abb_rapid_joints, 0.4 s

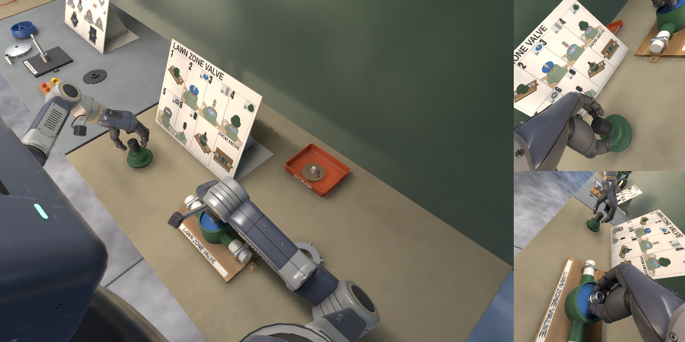R joints 9 42 -69 99 29 -76 20, 407 106 98, 0 0 -100, 63 78 0, 17, tips 14 29 125, 21 62 125, 4 61 125, -13 56 122, -28 58 109. L joints 60 65 -61 41 89 -79 -78, 545 468 77, 0 0 -100, -65 76 0, 44, tips 15 -16 124, 24 -75 125, 6 -75 126, -10 -40 66, -22 -39 60. Torso joints 644. Base. Camera 57 -209 831, 56 28 -78, 41 -91 -4
T_ROB_R: MoveAbsJ [9.1,42.1,-69.5,99.1,29.3,-75.6,19.8], vmax, fine, tool0;
T_ROB_R: g_MoveTo 17.2;
T_ROB_R: Set_thumb [14.4,29.4,124.8];
T_ROB_R: Set_index [21.3,62.2,125.4];
T_ROB_R: Set_middle [3.6,61.1,125.0];
T_ROB_R: Set_ring [-12.5,56.0,121.8];
T_ROB_R: Set_little [-27.9,58.0,109.3];
T_ROB_L: MoveAbsJ [60.0,65.3,-61.0,41.3,88.8,-79.2,-78.0], vmax, fine, tool0;
T_ROB_L: g_MoveTo 43.9;
T_ROB_L: Set_thumb [15.5,-16.3,124.5];
T_ROB_L: Set_index [23.8,-75.4,125.3];
T_ROB_L: Set_middle [6.2,-75.0,125.7];
T_ROB_L: Set_ring [-9.9,-39.9,65.7];
T_ROB_L: Set_little [-21.7,-39.3,59.7];
Set_torso [644.3];
Set_base [0.0,0.0,0.0];

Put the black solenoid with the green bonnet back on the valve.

T_ROB_R: MoveAbsJ [9.6,46.2,-65.2,104.3,34.1,-82.9,20.0], vmax, fine, tool0;
T_ROB_R: g_MoveTo 54.6;
T_ROB_R: Set_thumb [15.3,10.0,123.9];
T_ROB_R: Set_index [21.4,83.7,125.5];
T_ROB_R: Set_middle [3.6,80.9,125.1];
T_ROB_R: Set_ring [-12.5,82.6,121.8];
T_ROB_R: Set_little [-28.0,84.0,109.4];
T_ROB_L: MoveAbsJ [59.8,64.6,-60.9,40.7,88.4,-78.5,-78.7], vmax, fine, tool0;
T_ROB_L: g_MoveTo 29.8;
T_ROB_L: Set_thumb [15.0,-22.7,124.5];
T_ROB_L: Set_index [23.8,-67.2,125.3];
T_ROB_L: Set_middle [6.2,-65.4,125.8];
T_ROB_L: Set_ring [-9.9,-39.9,65.8];
T_ROB_L: Set_little [-21.5,-39.4,59.7];
Set_base [-0.2,-0.1,0.0];
